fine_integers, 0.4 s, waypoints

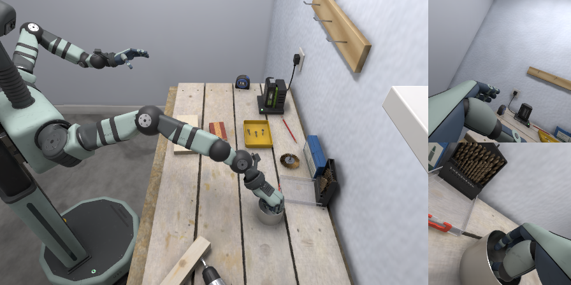R 450 -767 37, 4 -16 -99, 17 -97 16, 15, tips 13 18 104, 13 55 105, 5 37 58, -9 35 51. L 542 81 190, 16 -98 -8, -95 -13 -28, 81, tips 13 10 103, 18 -89 104, 3 -89 105, -11 -90 102. Camera -17 -980 814, 49 51 -71, 72 -70 0
45018,-76726,3736,29693,2548,376,1527,1334,1796,10430,1259,5495,10530,541,3671,5756,-870,3494,5068,54153,8126,18994,12549,-14229,14788,8060,1260,1027,10332,1775,-8897,10428,332,-8946,10526,-1057,-9014,10208

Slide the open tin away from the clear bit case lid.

45060,-76753,3768,29683,2549,375,2904,1339,846,10430,1156,6582,10599,534,3669,5743,-868,3398,5149,54093,8127,19050,12541,-14223,14801,8060,1260,1026,10333,1776,-8897,10428,332,-8946,10526,-1057,-9014,10208
